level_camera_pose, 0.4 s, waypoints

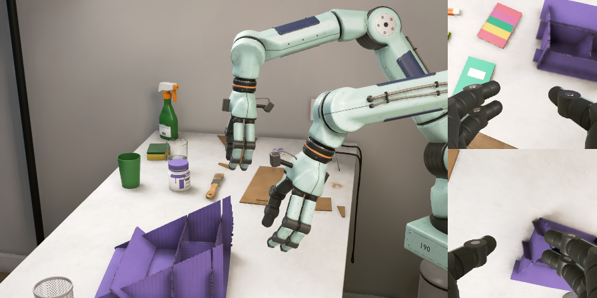R 23 607 1562, -13 98 -13, 23 -10 -97, 64, tips 0 -48 177, 15 39 178, -15 39 178. L 100 620 1182, -43 90 -3, -20 -6 98, 65, tips 0 48 177, 15 -40 178, -15 -40 178. Camera 1593, 0 35 94, 100 1 0
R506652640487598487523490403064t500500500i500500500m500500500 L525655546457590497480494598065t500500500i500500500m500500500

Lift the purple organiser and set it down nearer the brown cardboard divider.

R491656632482597485514487402046t500508500i500497500m500497500 L519657550446584499490495599050t500492500i500503500m500503500
